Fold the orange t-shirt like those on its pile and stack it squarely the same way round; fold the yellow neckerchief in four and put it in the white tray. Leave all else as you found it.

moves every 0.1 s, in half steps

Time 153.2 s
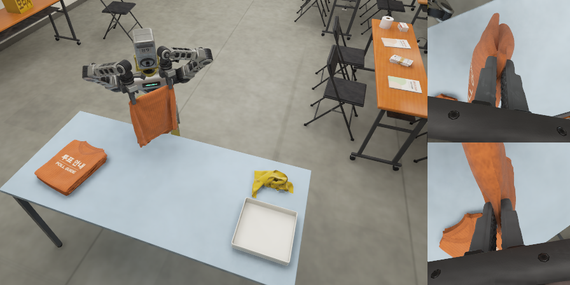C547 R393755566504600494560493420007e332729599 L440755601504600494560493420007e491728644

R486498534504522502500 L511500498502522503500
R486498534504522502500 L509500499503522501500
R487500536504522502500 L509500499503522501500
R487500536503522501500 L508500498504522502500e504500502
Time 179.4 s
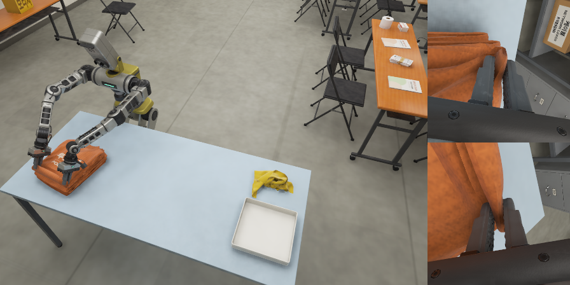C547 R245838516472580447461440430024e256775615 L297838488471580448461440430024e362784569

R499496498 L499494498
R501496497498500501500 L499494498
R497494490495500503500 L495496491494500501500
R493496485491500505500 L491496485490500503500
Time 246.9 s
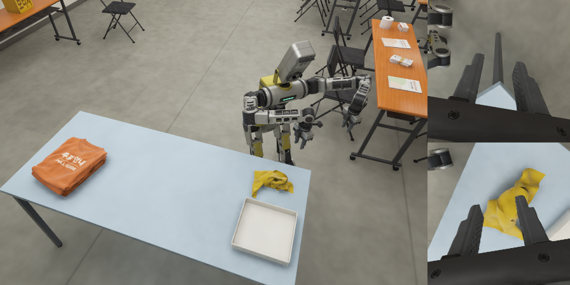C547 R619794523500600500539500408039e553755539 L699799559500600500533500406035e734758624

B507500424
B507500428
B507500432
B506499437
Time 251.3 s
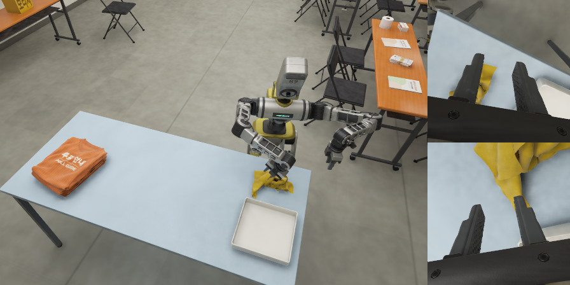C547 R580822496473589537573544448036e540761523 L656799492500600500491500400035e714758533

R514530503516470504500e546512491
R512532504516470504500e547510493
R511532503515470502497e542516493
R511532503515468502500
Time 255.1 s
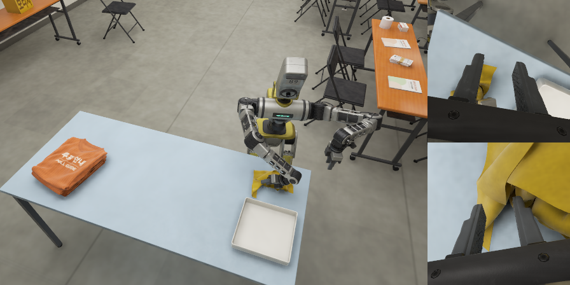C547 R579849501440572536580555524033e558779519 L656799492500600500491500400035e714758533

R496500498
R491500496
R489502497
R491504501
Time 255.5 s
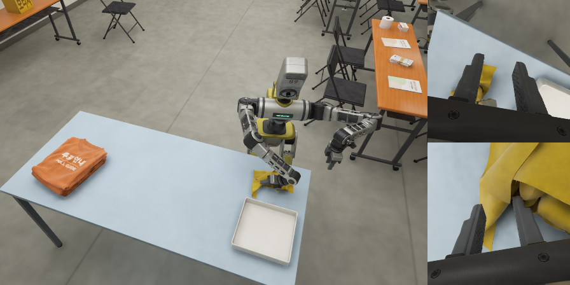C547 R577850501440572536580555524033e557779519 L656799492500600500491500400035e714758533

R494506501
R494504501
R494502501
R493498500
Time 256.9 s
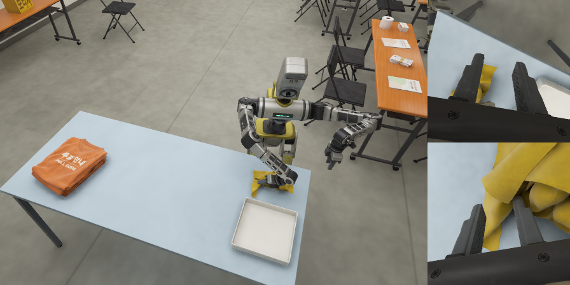C547 R573850501440572536580555524033e553779519 L656799492500600500491500400035e714758533

R493504504
R493502504
hold
hold
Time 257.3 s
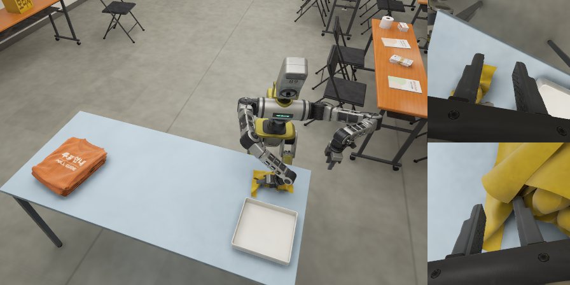C547 R572851502440572536580555524033e552779519 L656799492500600500491500400035e714758533

hold
R502500499
R504498500500500500491
R504500500
R504500500500500500492
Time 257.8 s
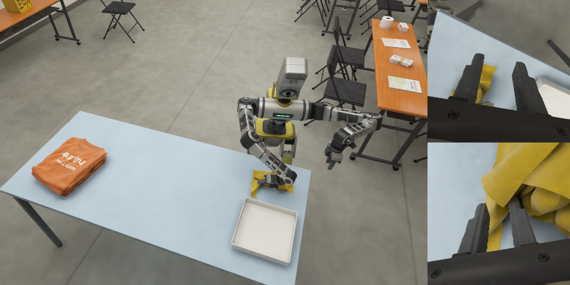C547 R573851502440572536580555524024e553779519 L656799492500600500491500400035e714758533

R507504500
R508504502500500500492
R508506502
R507506503500500500495
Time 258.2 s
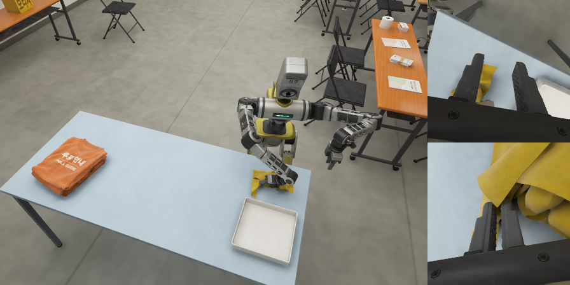C547 R574851502440571536580555524008e554780519 L656799492500600500491500400035e714758533

R507506503
R507504503
hold
R503500501
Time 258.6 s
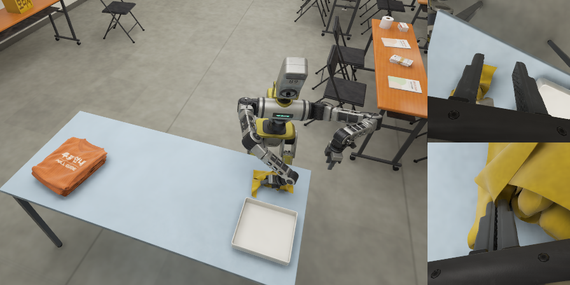C547 R576852503440571536580555524001e555780519 L656799492500600500491500400035e714758533

Re507492500
hold
hold
hold
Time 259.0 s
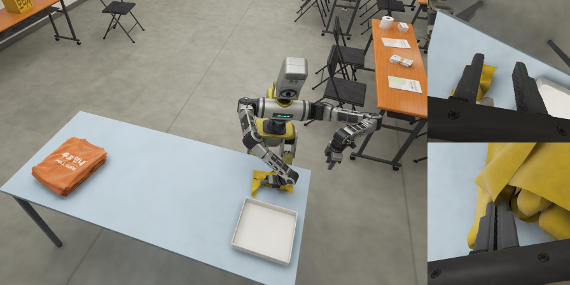C547 R576852503440571536580555524001e556779519 L656799492500600500491500400035e713758533

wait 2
R503498493
R504494488
R505490485
R505490485
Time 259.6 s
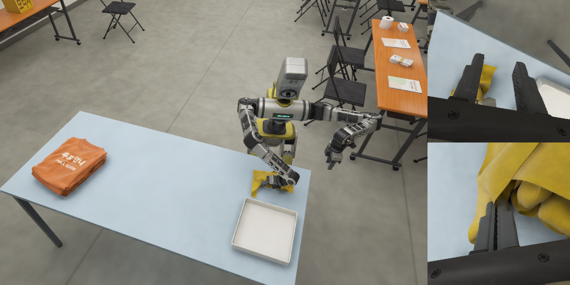C547 R577851501440571536580555524001e557780519 L656799492500600500491500400035e713758533

R507490484
R505492485
R504494491
hold
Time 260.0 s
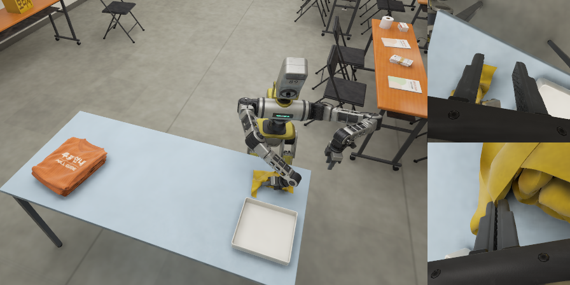C547 R578849498440571536580555524001e559780519 L656799492500600500491500400035e713758533

hold
hold
R497500499500500500521
R495498499500500500532
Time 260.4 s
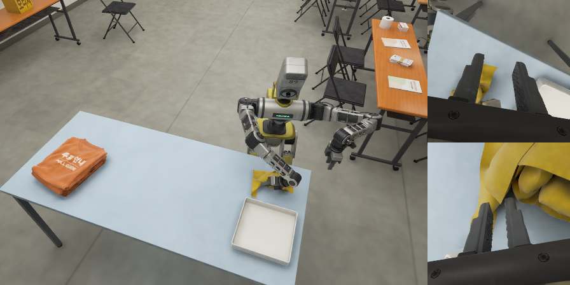C547 R577849498440571536580555524030e559780519 L656799492500600500491500400035e713758533

hold
R497498499
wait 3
R504502502
R506506506
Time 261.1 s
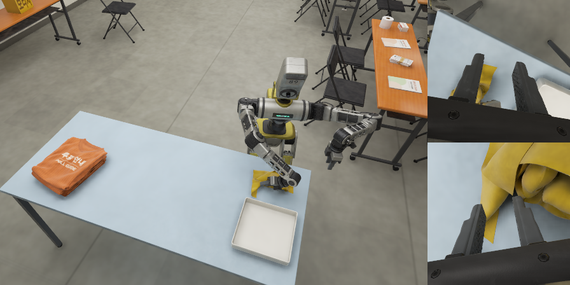C547 R577849498440571536580555524033e559779519 L656799492500600500491500400035e713758533

R503508510
R496508512
R489508513
R491508512500500500491
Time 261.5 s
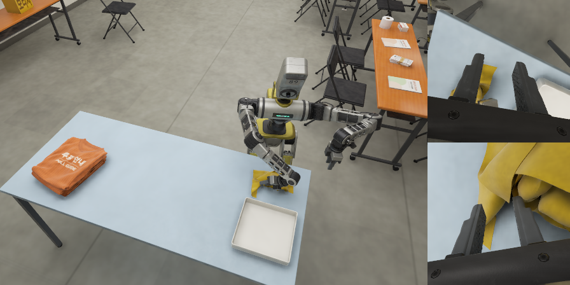C547 R577851500440571536580555524033e557780519 L656799492500600500491500400035e713758533

R495506508
R502504503500500500493
R505504501
R508506502500500500492
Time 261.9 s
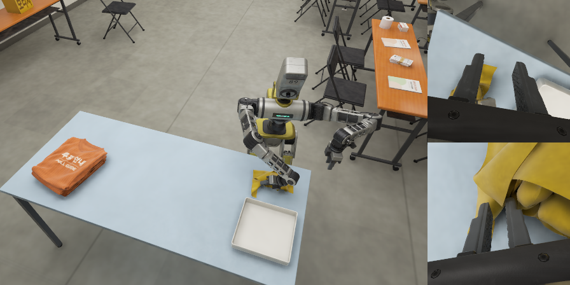C547 R577852501440571536580555524017e557780519 L656799492500600500491500400035e713758533

R507506503
R505504501500500500495
R505504501
R505504501
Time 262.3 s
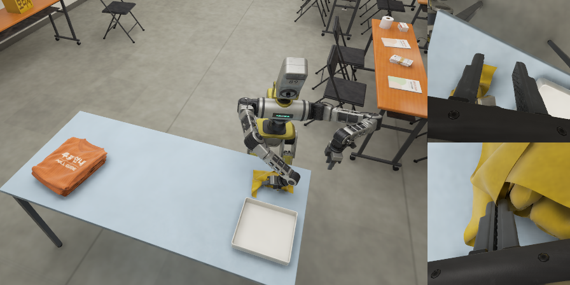C547 R578853502440571536580555524001e558781519 L656799492500600500491500400035e713758533

R504502500
R502498499
R502496499
R502496499
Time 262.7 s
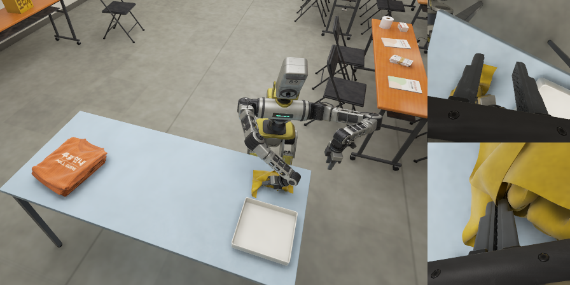C547 R578853502440571536580555524001e559781519 L656799492500600500491500400035e713758533

hold
hold
hold
R499490498493514500500 L492508498500504500500
R501482497487526498500 L486516497500506500500
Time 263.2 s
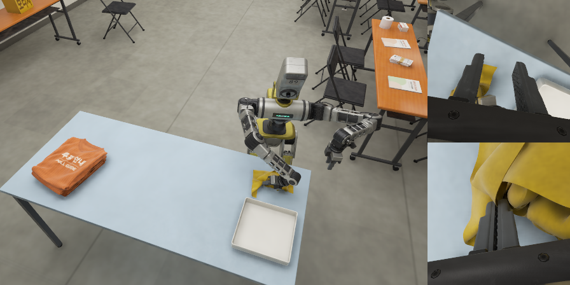C547 R579852501441572537581555520001e558780519 L656800492500600500490500401035e713759533

R501480497485532498500 L481518495500508500500
R499482498483532499500 L481518495500508500500
R501480497482532497500 L481518495500506500500
R501480497484532496500 L484518496500506500500
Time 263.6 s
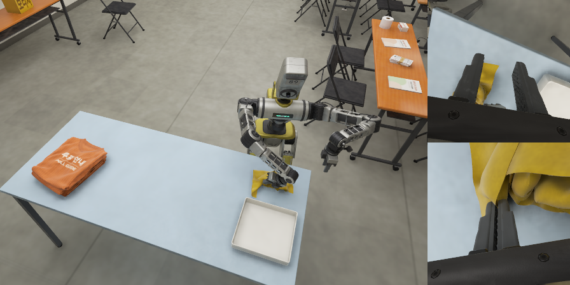C547 R579848501452578540584555494001e552776519 L652804491501600500485500401035e711759530

R500480496485532498500 L482518494500508500500
R501480497485530498500 L482518494500508500500
R501480497485530498500 L482520494500508500500
R501482497485532498500 L482520497500506500500
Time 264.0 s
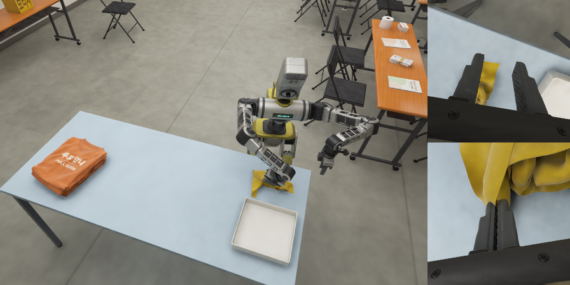C547 R579843500463584540580551469001e546772520 L648808490501600500479500402035e708761528

R498486501485532498500 L478524499500506500500
R497488502482532497500 L477530500e488502488
R495490503482532497500 L477532500498504501500
R495490503485532498500 L475534501
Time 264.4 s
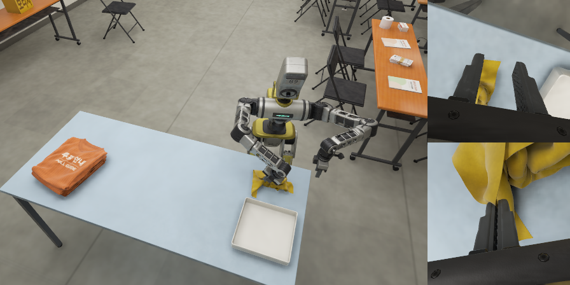C547 R578840500474589537571543444001e538767521 L643813489501600500476500403035e706761525

R496492505485532498500 L475534501501502502500
R497492502483532499500e467476515 L474532499501504502500
R495492503483532499500e470474516 L474532499500504500500
R495490503484532496500e468476517 L475534501
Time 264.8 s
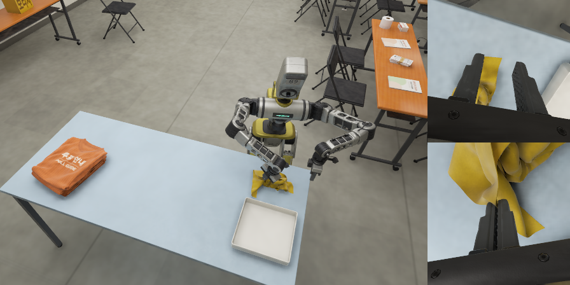C547 R577839501483594530555535424001e531762524 L638821489500600500473500404035e702764522

R495490503484532496500 L475534501500502500500
R494490501485532498500 L475534501500504500500
R494490501483532499500 L474534499
R494490501483532499500 L475532501500502500500
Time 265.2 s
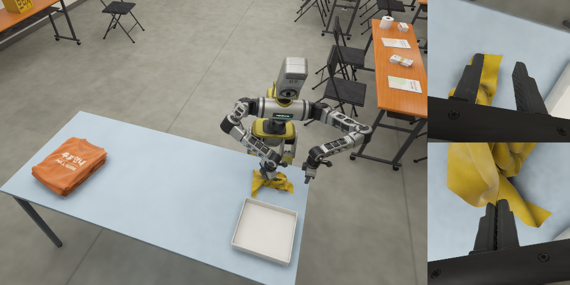C547 R576837502492597521536523410001e525758528 L632828489500600500471500404035e698767518

R494490501484532496500 L475532501500504500500
R494490501484532496500 L477534500
R494490501483532499500 L474534499500504500500e479506489
R494490501483532499500 L475532501
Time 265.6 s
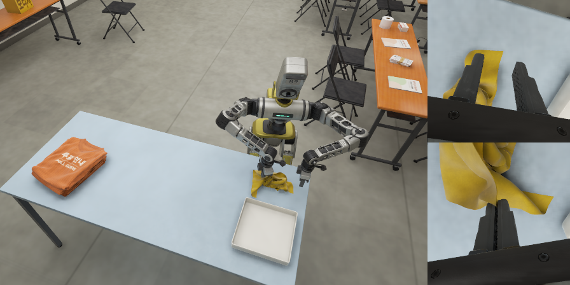C547 R575835502497599510513510401001e519754532 L627836490501600500469501405035e693770515

R492490502485534498500 L475532501498504501500
R494490501485530498500e486474520 L477532500
R496494500490518499500 L484520500
R500498500
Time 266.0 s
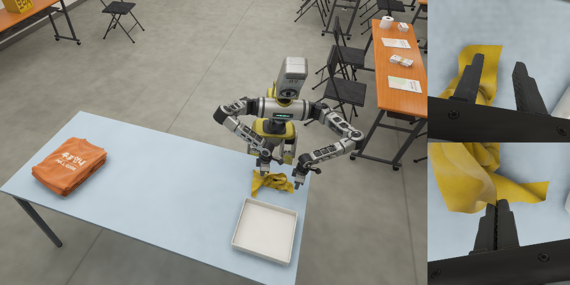C547 R573833502500600500493500400001e516750536 L622841490500600500467500406035e689772513

R500500500
hold
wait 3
L501500502
hold
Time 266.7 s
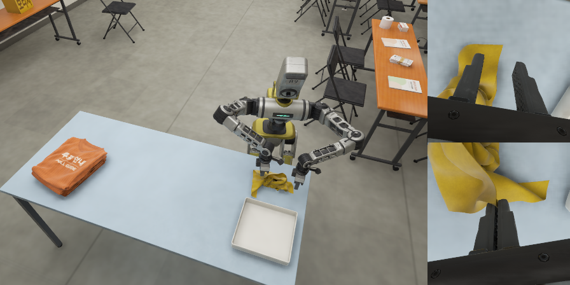C547 R573833502500600500493500400001e516750536 L622841490500600500467500405035e689772513

hold
hold
L495522503504500500497
L490546506506500499500
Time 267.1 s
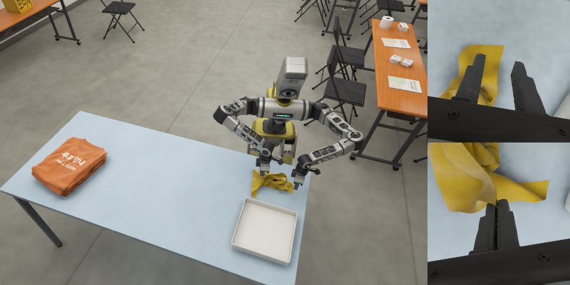C547 R573833502500600500493500400001e516750536 L622844490500600502467502405032e688773513

L488558507506500499500
L490554506505500497500
L495542503503500498500
L496528500
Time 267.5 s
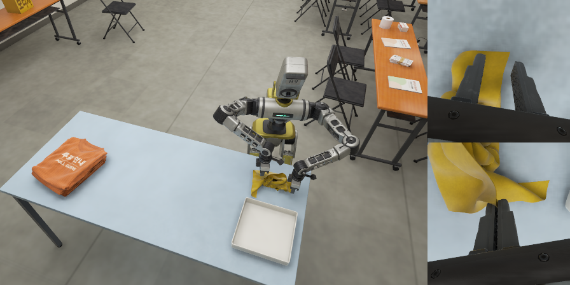C547 R573833502500600500493500400001e516750536 L620855491502600505467505406032e684779511

L499520498500500500497
L500518500500500500497
L500514500
hold
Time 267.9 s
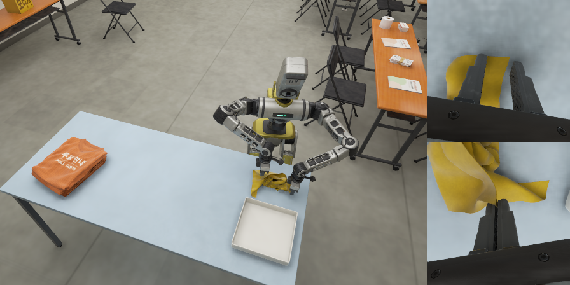C547 R573833502500600500493500400001e516750536 L620858491502600505467505406029e684781511

L500500500
hold
hold
hold
L500502500
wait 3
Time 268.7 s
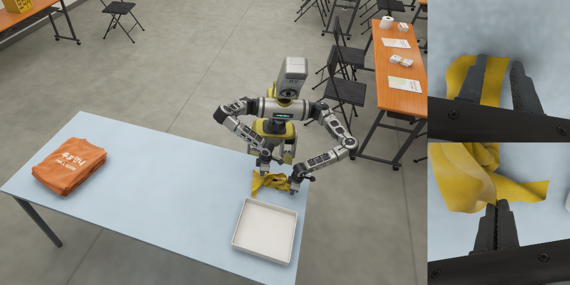C547 R573833502500600500493500400001e516750536 L620858491502600505467505406029e684781511

L500504500
hold
hold
L500502500
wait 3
L500504500
hold
hold
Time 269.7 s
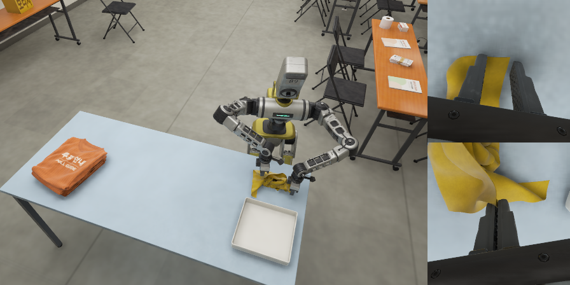C547 R573833502500600500493500400001e516750536 L620859491502600505467505406029e684782511

L500504500500500500497
L501504502
hold
L500502504502500499495
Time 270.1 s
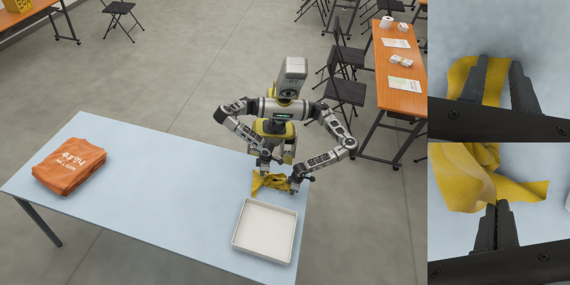C547 R573833502500600500493500400001e516750536 L620859491502600504467505406026e684782511

hold
L500502504
hold
L503504505500502500496
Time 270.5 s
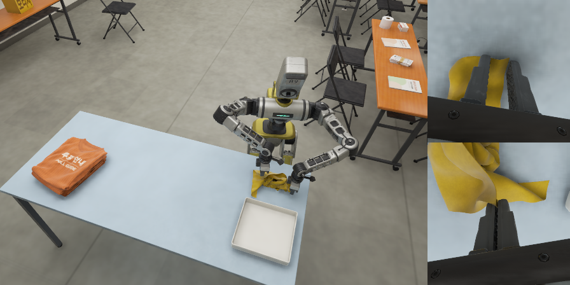C547 R573833502500600500493500400001e516750536 L620859492502600505468505406021e684782511

hold
L502502503
L502502503
L502502503500500500495
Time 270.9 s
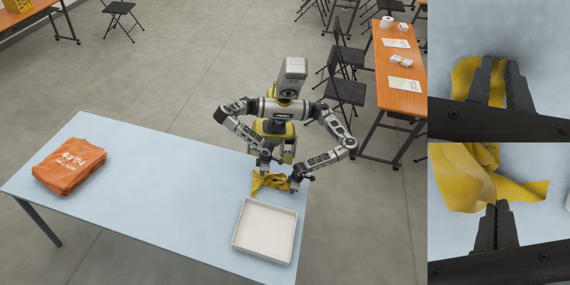C547 R573833502500600500493500400001e516750536 L620859492502600504467505406017e684782511

hold
L501504502
hold
L502504503502500499496
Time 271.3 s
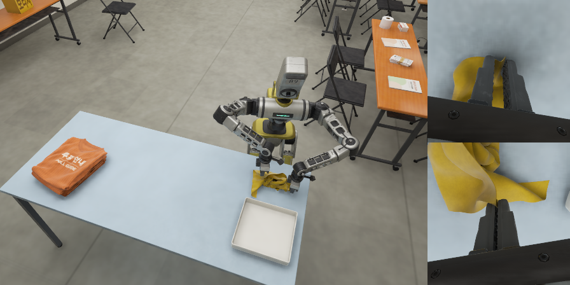C547 R573833502500600500493500400001e516750536 L620859493502600505467505406006e685782511

L503504505
L503504505500500500495
L503504505
L503504505
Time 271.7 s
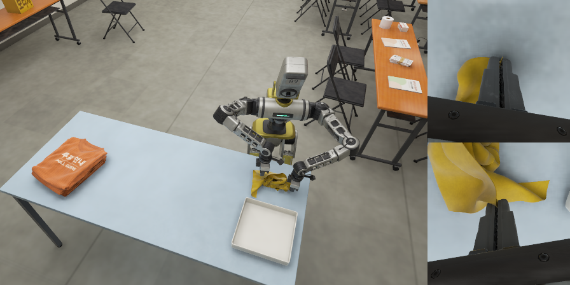C547 R573833502500600500493500400001e516750536 L620859494502600505467505406002e685782511

hold
hold
L503502501
L503498501
Re500502500 L502488499e500486500
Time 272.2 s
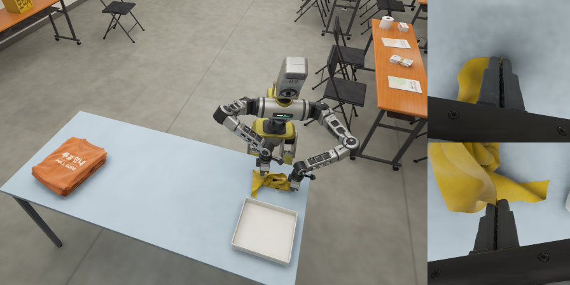C547 R573833502500600500493500400001e516750536 L621859494502600505467505406002e686782511

L500476500
L498468501
L500466500
L501478497
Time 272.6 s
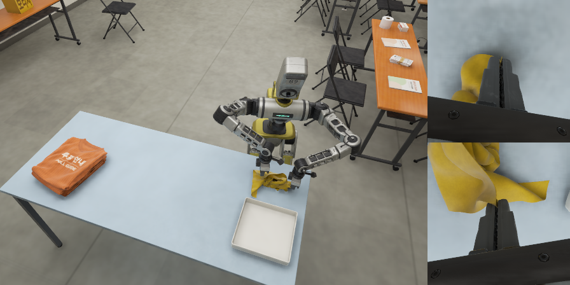C547 R573833502500600500493500400001e516750536 L621853495502600505467505406002e686778512

hold
hold
hold
R492484507500502500500 L504474502498496501500
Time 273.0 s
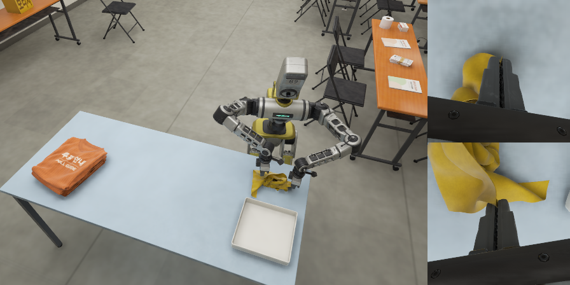C547 R573833502500600500493500400001e516750536 L621852494502600505467505406002e686777512

R487468513 L508450502498494501500
R482462516 L511436503498494501500
R482464516 L510440501498494501500
R481464514500502500500 L510440501497494499500e513464511
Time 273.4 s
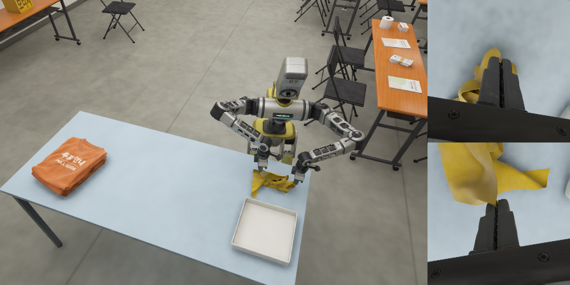C547 R570825505500600500492500400001e512747541 L623840495501600503471503404002e690772514

R483462515 L511440503497496499500e512464512
R483462515 L511438503497496499500e514468512
R483464515 L510440501498494501500e514472512
R482464516 L510440501498494501500
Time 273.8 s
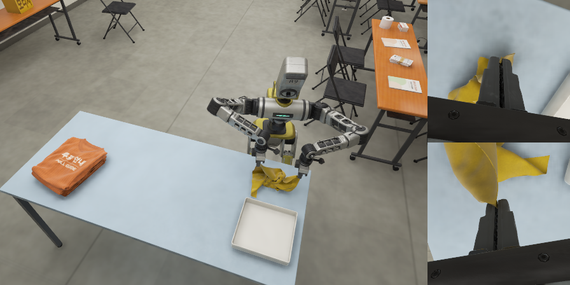C547 R566817508500600500492500400001e507744547 L625827495500600501475501403002e693765516

R483462515500502500500 L511438503498494501500
R490452511498502501500 L514434508496494500500
R496442509497500502500e498476527 L517432513496496500500
R498436508496500500500e499474529 L520430514496496500500
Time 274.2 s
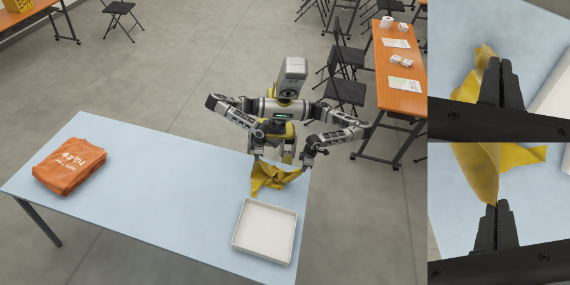C547 R564807511500600498491498400001e505741552 L628813497500600498478498402002e697759520

R498434508496500500500e498478527 L518430515496496500500
R498436508496500500500e500480523 L519430516496496500500
R500436507496500500500 L521430515496496500500
R501436509494500501500 L520428514494496501500e516468526
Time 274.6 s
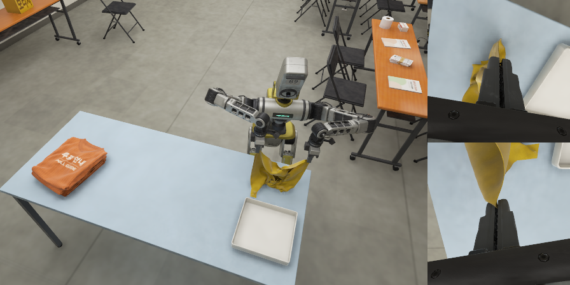C547 R563793513500600494491494401001e505736558 L632797500499600495481495402002e701753525

R500436507494502501500 L518430515494496501500e513470525
R498436508496502500500 L519430516496496500500e510472524
R498436508496500500500 L520430514496496500500
R501436509496500500500 L520428514496496500500
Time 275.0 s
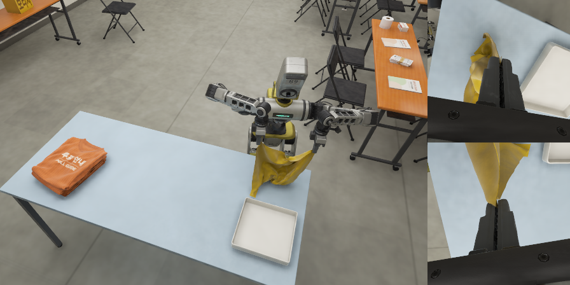C547 R563779514499600490490490401001e505733562 L636782503499600491484491402002e703747530

R501436509496500500500 L518430515496496500500
R500436507494500501500e511478519 L519430516496496500500e505468527
R500436507e514478519 L521430515496496500500e505458539
R499436510496500500500 L521428515494496501500e503452547
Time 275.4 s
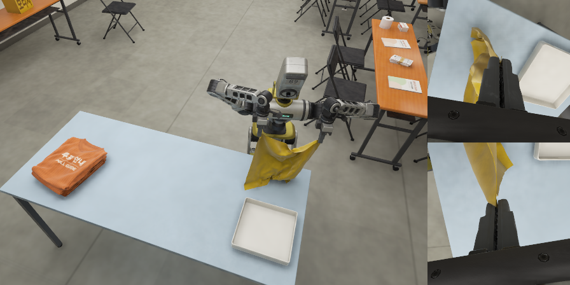C547 R563765516499599487490487401001e508728566 L641767507498599487487487402002e704740536

R498436508494500501500 L520430514494496501500e500458542
R498436508494500501500 L518430515495496499500
R500440507496500500500 L517436513496496500500
R500464504 L511460507
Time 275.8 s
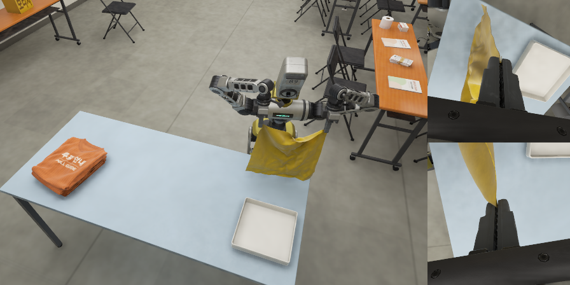C547 R563752518499598483491483402001e511725568 L645752510498599483490483402002e704733543

L504486502
hold
R499500498
L500500500
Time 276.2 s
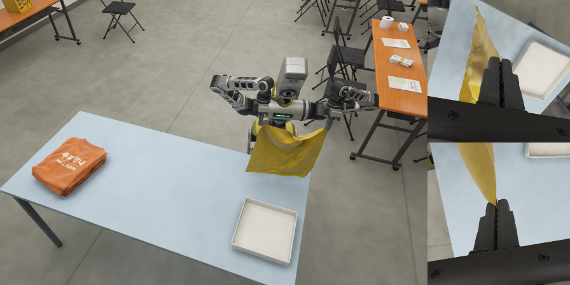C547 R563750518499598483491483402001e511725569 L645750510498599483490483402002e703733543

hold
hold
hold
hold
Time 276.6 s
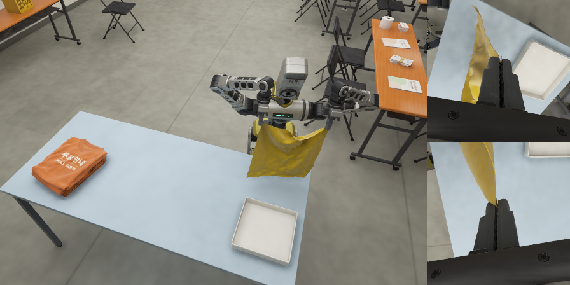C547 R563750518499598483491483402001e511725568 L645750510498599483490483402002e703733543

hold
hold
hold
hold
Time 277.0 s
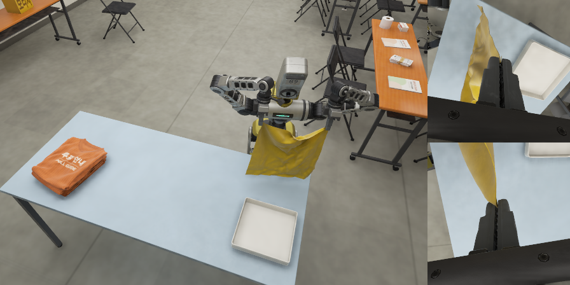C547 R563750518499598483491483402001e511725568 L645750510498599483490483402002e703733543

hold
hold
hold
hold
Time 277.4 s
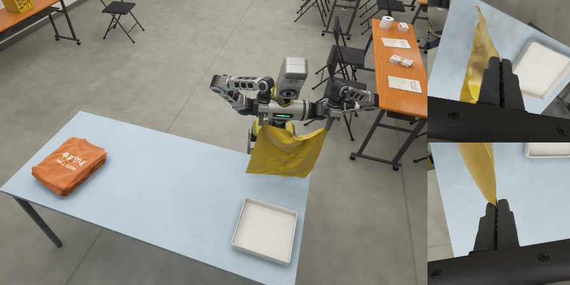C547 R563750518499598483491483402001e511725568 L645750510498599483490483402002e703733543

hold
hold
hold
hold
